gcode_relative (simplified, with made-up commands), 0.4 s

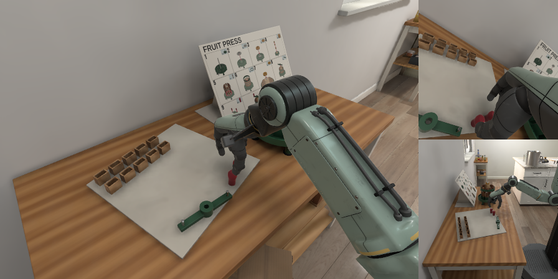R 535 -79 111, 4 -1 -100, 96 -26 4, 34, tips 19 19 149, 19 92 150, 8 52 89, -13 48 79. Base. Camera 231 245 518, 60 -51 -61, -66 -75 -1

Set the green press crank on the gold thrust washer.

G91 G1 X-20.0 Y76.2 Z-44.2 A-0.4 B0.3 C6.3 S23.6
M100 (thumb) 0.8 7.1 -1.0
M100 (index) 0.9 -11.4 -1.0
M100 (middle) 0.0 0.0 -2.1
M100 (ring) 0.0 1.0 -2.1
